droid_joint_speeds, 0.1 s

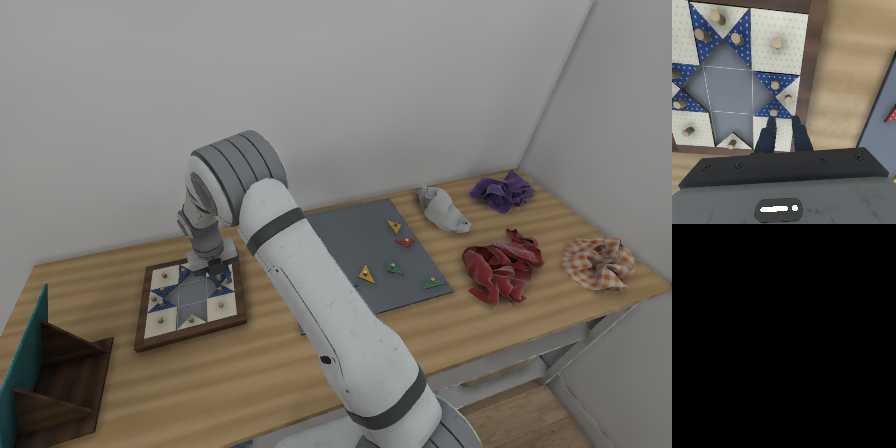R joints -27 49 90 -1 41 16, 598 267 872, 1 0 -100, 19 -98 1, 22. Torso joints 541. Base. Camera 3 127 1577, 70 -21 -68, -29 -96 0

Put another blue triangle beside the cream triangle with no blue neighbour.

[0.32, -0.22, 0.44, 0.09, -0.18, -0.26, 0.80, 0.000, 0.000, 0.000, 0.00]
